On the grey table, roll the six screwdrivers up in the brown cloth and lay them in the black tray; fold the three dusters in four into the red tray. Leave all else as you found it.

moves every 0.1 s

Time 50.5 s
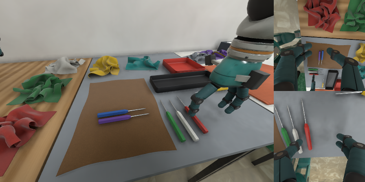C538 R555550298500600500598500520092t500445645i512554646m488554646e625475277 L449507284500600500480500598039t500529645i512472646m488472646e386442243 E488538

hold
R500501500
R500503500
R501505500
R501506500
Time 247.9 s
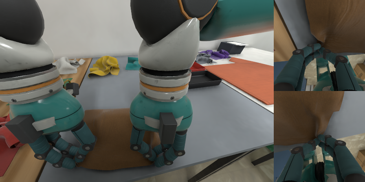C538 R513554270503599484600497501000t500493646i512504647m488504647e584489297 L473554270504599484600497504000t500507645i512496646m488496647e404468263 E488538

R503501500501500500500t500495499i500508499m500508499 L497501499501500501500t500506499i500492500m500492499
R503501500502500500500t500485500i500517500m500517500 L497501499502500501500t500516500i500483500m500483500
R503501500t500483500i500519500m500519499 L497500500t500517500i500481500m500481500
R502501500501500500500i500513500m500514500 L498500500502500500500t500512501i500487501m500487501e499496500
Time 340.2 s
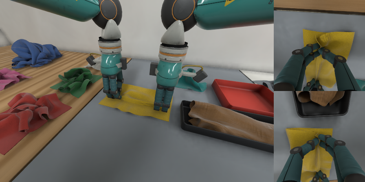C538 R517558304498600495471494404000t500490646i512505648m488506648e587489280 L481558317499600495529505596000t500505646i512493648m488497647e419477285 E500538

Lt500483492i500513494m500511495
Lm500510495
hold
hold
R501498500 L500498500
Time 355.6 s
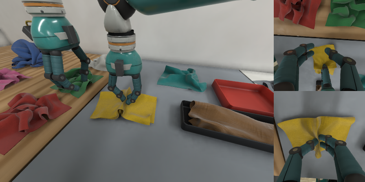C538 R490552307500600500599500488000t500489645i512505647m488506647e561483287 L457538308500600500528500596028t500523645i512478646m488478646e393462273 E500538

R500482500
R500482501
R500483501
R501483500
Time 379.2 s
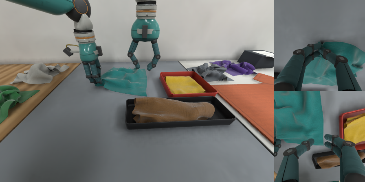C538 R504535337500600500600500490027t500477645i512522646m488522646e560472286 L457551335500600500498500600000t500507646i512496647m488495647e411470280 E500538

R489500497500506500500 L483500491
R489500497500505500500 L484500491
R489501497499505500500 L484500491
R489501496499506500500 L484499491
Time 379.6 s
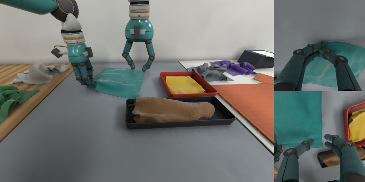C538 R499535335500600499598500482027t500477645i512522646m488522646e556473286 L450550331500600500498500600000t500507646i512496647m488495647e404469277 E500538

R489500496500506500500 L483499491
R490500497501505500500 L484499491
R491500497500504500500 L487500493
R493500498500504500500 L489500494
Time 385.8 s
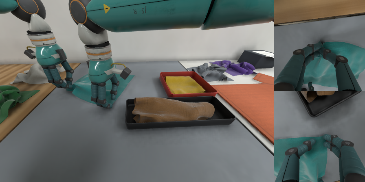C538 R475554309500600500466500406019t500482645i512518646m488518646e544488281 L431551327500600500511500599000t500507646i512496647m488495647e390467269 E500538

R502502504t500505500m500496500
R502502504t500505500i500496500m500496500
R501501503t500504500i500496500m500496500
R501501503t500504500m500496500
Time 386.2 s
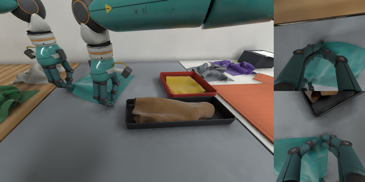C538 R476554310500600500465500406010t500487645i512515646m488514646e544488281 L431551327500600500511500599000t500507646i512496647m488495647e390467269 E500538

R501501503t500504500i500496500m500496500
R501501503t500504500i500496500m500496500
R501501502t500504501m500496501
Rt500504501i500496501m500496501
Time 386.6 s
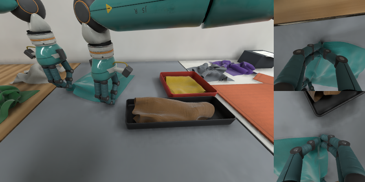C538 R476554311500600500465500406001t500492645i512511646m488509646e544488281 L431551327500600500511500599000t500507646i512496647m488495647e390467269 E500538

Rt500505500m500496500
Rt500506500i500495500m500494500
Rt500502499i500494499
Ri500493499m500493499
Ri500492499m500498499
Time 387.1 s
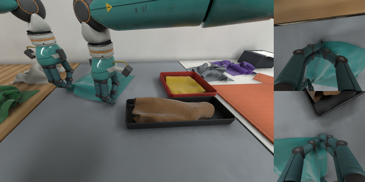C538 R476554311499600500466500406000t500492647i512509648m488506648e544488281 L431551327500600500511500599000t500507646i512496647m488495647e390467269 E500538

Ri500492499
Rt500507497i500496498m500495498
Rt500513494i500492496m500490496
Rt500518491i500488494m500486494
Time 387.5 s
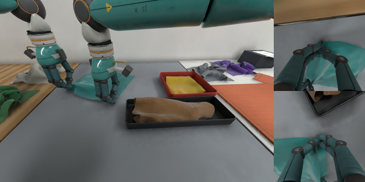C538 R476554311500600500465500406000t500492646i512506647m488506647e544488281 L431551327500600500511500599000t500507646i512496647m488495647e390467269 E500538

Rt500518491i500487494m500485494
Rt500518491
Rm500486493
hold
L500499500
R501496501 L500495499500501500500
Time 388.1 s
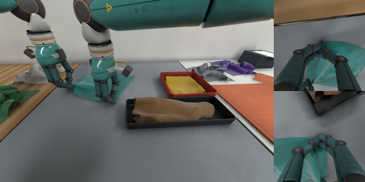C538 R476554311500600500466500406000t500493646i512506647m488506647e544488281 L431550327500600500511500599000t500507646i512496647m488495647e390467269 E500538

R501489501500498499500 L499490499500502500500
R500480503500496500500 L498483497500502500500
R499474503500494500500 L498478494499502500500e494484495
R499471503500493500500 L497476493499500500500
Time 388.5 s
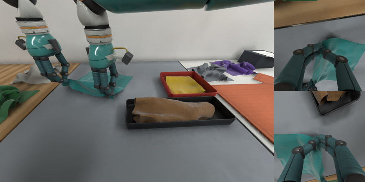C538 R476545312500600500472500404000t500493646i512506647m488506647e545483283 L430542325500600500514500599000t500507646i512496647m488495647e388462267 E500538

R499471504500492500500 L497475493500497500500
R500472504500491500500 L497475493500496500500
R500472502500491500500 L498474492500497500500
R500472501500492500500 L498474490499497500500
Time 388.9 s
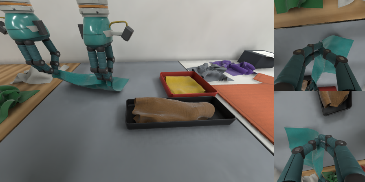C538 R476532314500600500485500401000t500493646i512506647m488506647e545476284 L429531322500600501509499600000t500507646i512496647m488495647e384456264 E500538

R499473500499493500500 L498474489499496500500
R500473499499495500500 L499475488500496500500
R500473497500495500500 L499475488500497500500
R500473496500495500500 L499475488499497500500
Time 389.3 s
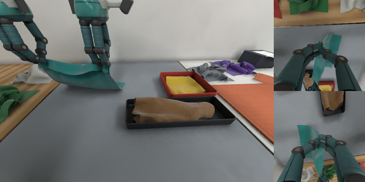C538 R476520313500600500493500400000t500493646i512506647m488506647e545470285 L428520316500600500504500600000t500507646i512496647m488495647e381450260 E500538

R500474495500496500500 L500474487499497500500
R500474494500496500500 L500475486500497500500
R501475493500495500500 L500477485500497500500
R501478491500495500500 L500479483499497500500
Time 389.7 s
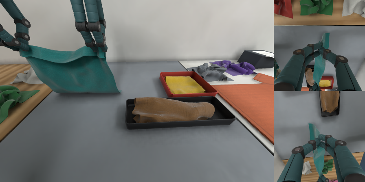C538 R476509310500600500500500400000t500493646i512506647m488506647e546463286 L428509310500600500499500600000t500507646i512496647m488495647e378445255 E500538

R501480488500496500500 L500481482499497500500
R500482484500497500500e504484501 L501484480
R501485481e505484500 L501486478500499500500
R502488478e506485500 L501488475
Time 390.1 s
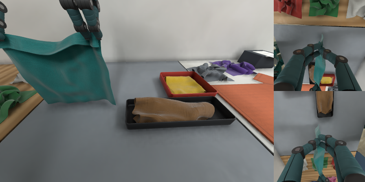C538 R476502302500600500504500400000t500494646i512506647m488506647e548458286 L428502301500600500497500600000t500507646i512496647m488495647e375441249 E500538

R502490476499499500500e507484500 L501490473500499499500
R501492475e505488500 L501492473
R501492474 L502491473499499500500
R502492474500499500500 L502491473
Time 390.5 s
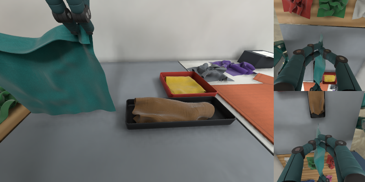C538 R477498291500600500505500400000t500494646i512506647m488506647e551452286 L429498289500600500495500600000t500507646i512496647m488495647e371439242 E500538

R502492474 L502492473499499500500
R501493478 L501494477
R500494483 L501495482
R500496488499499499500 L501496487
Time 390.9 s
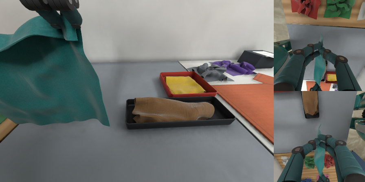C538 R477495282500600500505500400000t500494646i512506647m488506647e552451286 L429495280500600500494500600000t500507646i512496647m488495647e369437236 E500538

R501497492 L501497491
R500499495 L500499495500499500500
hold
R500500500
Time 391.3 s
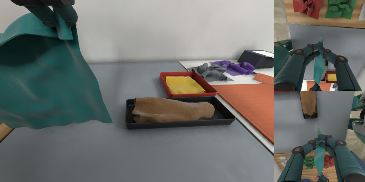C538 R478495280500600500506500400000t500494646i512506647m488506647e551450286 L429495278500600500494500600000t500507646i512496647m488495647e368436234 E500538

hold
hold
hold
hold
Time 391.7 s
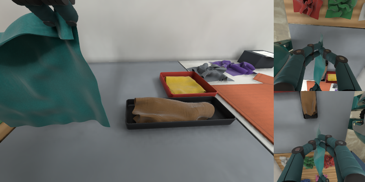C538 R478495281500600499506499400000t500494646i512506647m488506647e551450286 L429495278500600500494500600000t500507646i512496647m488495647e368436234 E500538

hold
hold
hold
hold
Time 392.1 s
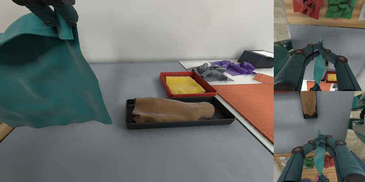C538 R478495281500600499506499400000t500494646i512506647m488506647e551450286 L429495278500600500494500600000t500507646i512496647m488495647e368436234 E500538

hold
hold
hold
R500504501 L499504501
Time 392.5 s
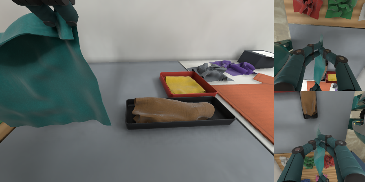C538 R478495281500600499506499400000t500494646i512506647m488506647e551450286 L429495278500600500494500600000t500507646i512496647m488495647e368436234 E500538

R501509502 L498509502
R501514505 L497514505
R501517508 L497517508e500502503
R501518511 L497517511
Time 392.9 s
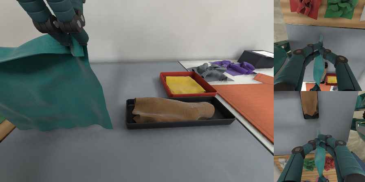C538 R478501283501600499506499400000t500494646i512506647m488506647e552453286 L428502280500600500494500600000t500507646i512496647m488495647e368438235 E500538

R500516513501500501500 L498516513
R500515514 L499515514
R500515516 L499515515
R499515516 L498514516
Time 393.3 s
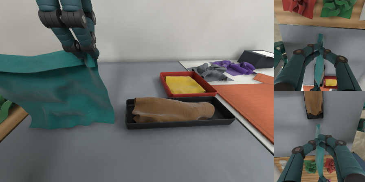C538 R478507289500600500506500400000t500494646i512506647m488506647e553457287 L428507286500600500494500600000t500507646i512496647m488495647e369440239 E500538

R498515516 L499514517
R499514516 L499514517
R499514516 L499514516
R499514516 L499514516
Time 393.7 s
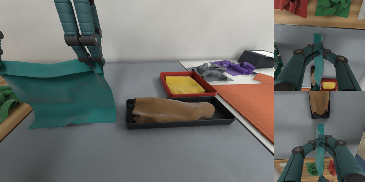C538 R477514297500600500506500400000t500494646i512506647m488506647e552461287 L427514294500600500494500600000t500507646i512496647m488495647e371443244 E500538

R499514516 L499514516
R499514516 L499514516
R499514516 L498514516
R499514516 L499514516
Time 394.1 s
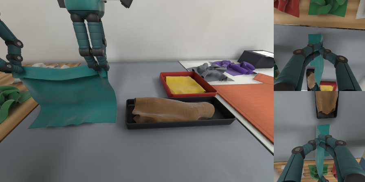C538 R477520303500600500506500400000t500494646i512506647m488506647e550464286 L427520300500600500494500600000t500507646i512496647m488495647e373447249 E500538

R500514516 L499514516
R499514516 L499515516
R499515516 L499514516e507505511
R499514517 L499514516
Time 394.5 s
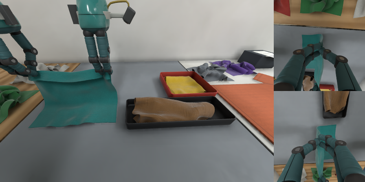C538 R476526310500600500506500400000t500494646i512506647m488506647e548467286 L426526307500600499493501600000t500507646i512496647m488495647e376450254 E500538

R499514517 L499514517
R499513516 L499514517
R499514516 L499514516
R499514516 L499514516
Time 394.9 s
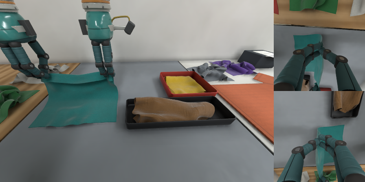C538 R476532318500600500506500400000t500494646i512506647m488506647e544469285 L426532315500600499494501600000t500507646i512496647m488495647e380454259 E500538

R499514516 L499513516
R499512513 L499511514
R500509511 L499509511
R500506508 L499506508
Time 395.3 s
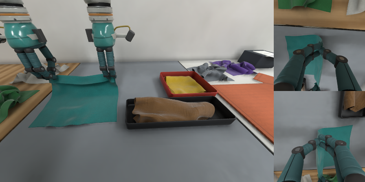C538 R476537324500600500506500400000t500494646i512506647m488506647e539472284 L425537321500600499493501600000t500507646i512496647m488495647e383457263 E500538

R500504505 L500504505
R499503503 L500503503501500500500
L500501501
R500500500
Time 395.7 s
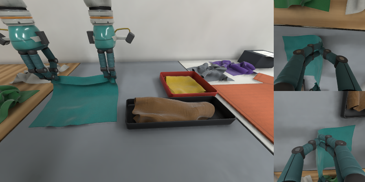C538 R475538325500600500506500400000t500494646i512506647m488506647e538472283 L425538322500600500494500600000t500507646i512496647m488495647e383458263 E500538

hold
hold
hold
R500498497499500500500 L500498497499500500500
R500496494498500500500 L500497493498500500500
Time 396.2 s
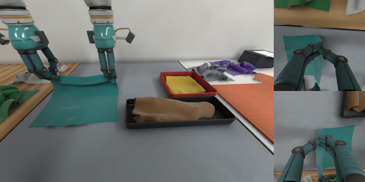C538 R476538325500600500506500400000t500494646i512506647m488506647e538472284 L425538322500600500494500600000t500507646i512496647m488495647e383458263 E500538

R501495490497500500500 L501495490497500500500
R501494487496500499500 L502494487496500500500
R502495486495500499500 L502495485495500500500
R502497486495500500500 L502497485495500500500
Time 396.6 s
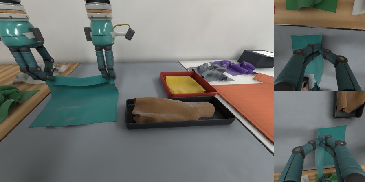C538 R476535319501600494506494400000t500494646i512506647m488506647e540472284 L426536316500600494494506600000t500507646i512496647m488495647e382457262 E500538

R502500486494500500500 L501500485494500500500
R501501486494500500500 L501502485494500499500
R501503485494500500500 L501504485494500499500
R502506485494500499500 L501505486494500500500
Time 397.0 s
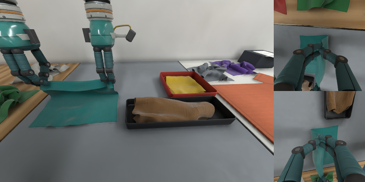C538 R477536313501599486506486401000t500493646i512505647m488506647e542473284 L427536309501599486494514599000t500507646i512496647m488495647e381457261 E500538

R502508486494500499500 L502507486494500500500
R501509487495500500500 L502509487495500500500
R501510488495500500500 L501511488495500500500
R501511489495500500500 L501511489495500499500
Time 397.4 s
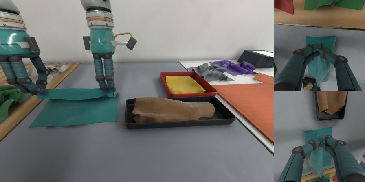C538 R478539308501598479506479402000t500493646i512505647m488506647e542476284 L427539304501598479494521598000t500507646i512496647m488495647e381459261 E500538

R501512490495500500500 L501512490495500499500
R501512491496500500500 L501513491496500500500
R501512492 L501512492
R501509494498500500500 L501509494498500500500
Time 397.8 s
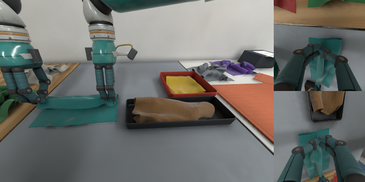C538 R478544303501596472506472404000t500493646i512505647m488506647e543480283 L428545300502596472494528596000t500507646i512496647m488495647e382462262 E500538

R501506496 L500506496e502500501
R500505498 L500505498
R500503499
L500502499
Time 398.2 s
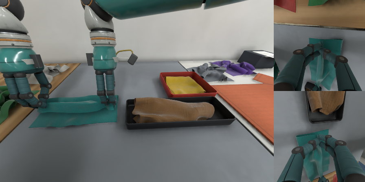C538 R478548301501596471506471404000t500493646i512505647m488506647e542482282 L428548298502596471494529596000t500507646i512496647m488495647e382463262 E500538

hold
hold
hold
R500500501497500499500 L500500500497500500500
R500501501494500499500 L500500501494500500500
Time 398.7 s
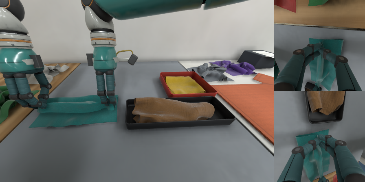C538 R478548302502596471506471405000t500493646i512505647m488506647e541482282 L428548298502596471494529595000t500507646i512496647m488495647e383463262 E500538

R500501501491500500500 L500501501491500499500
R500501501489500500500 L500502501489500499500
R499502501488499499500 L500502501488500499500
R499502501488499499500 L500502501488500500500
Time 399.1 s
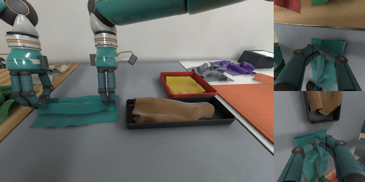C538 R478548302503589455506455411000t500493646i512505647m488505647e532483279 L428548298503589455494545589000t500507646i512496647m488496647e388467267 E500538

R500503500493500500500 L499504500493500500500
R500504500 L500505499
R501506501501500499500 L500505499501500500500
R501506500504500499500 L500505500504500500500
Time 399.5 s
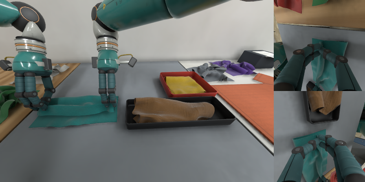C538 R478550302503586450506450414000t500493646i512505647m488505647e524483276 L428550298503586450495550586000t500507646i512496647m488496647e390469268 E500538

R500505500508500500500 L499505500508500501500
R501504500511500501500 L500504500511500501500
R500504499512500501500 L501503500512500501500
R500503499512501501500 L500503499512500501500
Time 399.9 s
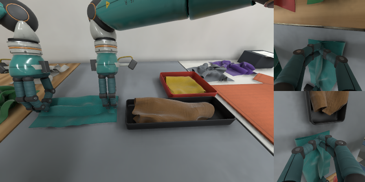C538 R478552302503593463506463407000t500493646i512505647m488505647e536484280 L428552298502593463494537593000t500507646i512496647m488495647e385467265 E500538

R500503499512501501500 L499504499512500500500
R500503499512500501500 L499503498513500500500
R500502498512500501500 L500502498513500501500
R500502498512500501500 L501502497512500501500
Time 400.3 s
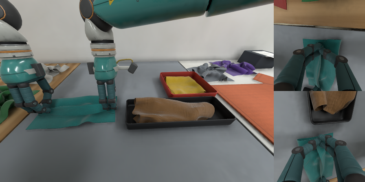C538 R478553302501598479506478403000t500494646i512505647m488506647e545483283 L428553298501598479494521598000t500507646i512496647m488495647e380464260 E500538

R501502498511500501500 L501502497510500500500
R501502499509500500500e509501501 L500502498508500500500
R500501499506500500500 L500501499506500500500
R500501499504500500500 L500501499504500500500
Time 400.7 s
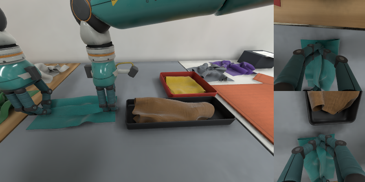C538 R478554301500600494506494400000t500494646i512505647m488505647e549483283 L428554298501600493494507600000t500507646i512496647m488495647e377463256 E500538

L500501500502500500500
hold
L500501500
hold
R500501500m500486494 Lt500483492m500513494
R500501499t500509494i500495496m500493496 L500501499t500491495i500506496m500506496
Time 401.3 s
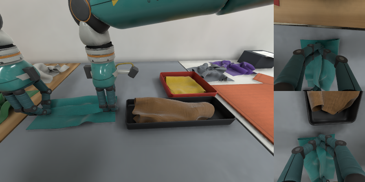C538 R478554301500600496506496400000t500494646i512505647m488505647e549483283 L428554298501600496494504600000t500507646i512496647m488495647e376463256 E500538

R500501498501500500500t500493498i500509499m500508499 L500501498501500500500t500506498i500491499m500492499
R500501497t500481500i500518500m500517500 L500501497t500518500i500480500m500483500
R500500497t500479500i500520500m500520500 L499501496t500521500i500480500m500480500
R500499497501500500500t500485501i500514501 L500500497t500515501i500480500m500484500
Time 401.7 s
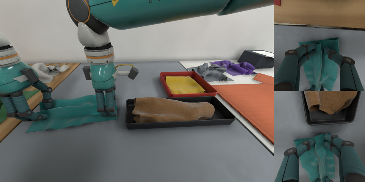C538 R478554300500600497506497400028t500476645i512522646m488521646e550483283 L428554296500600497493503600028t500524645i512478646m488479646e376462255 E500538

R501500497t500491500m500508500 L500500497501500500500t500506500i500491500m500492500
R501500497t500497500i500502500 L500500497i500498500
R500500497t500499500 L500500497
R500500497501500500500t500501500 L501500497
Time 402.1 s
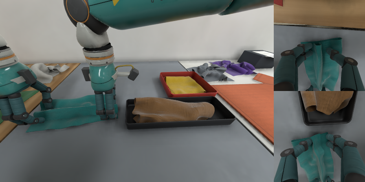C538 R479554299500600498506498400037t500471645i512526647m488526646e550483284 L428554295500600498493502600036t500527645i512474646m488474646e375462254 E500538

R500500497 L501500497501500500500
R500500497 L500500497
R500500497 L500500497
R500500497501500500500 L500500497
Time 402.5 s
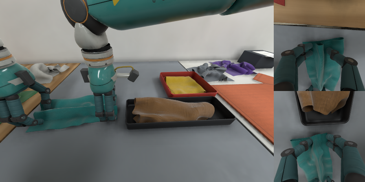C538 R479554297500600499506499400037t500472645i512526646m488526646e551483284 L428554294500600499494501600036t500527645i512474646m488474646e375462253 E500538

R500500497 L500500497501500501500
R500500498
L500500499
hold
hold
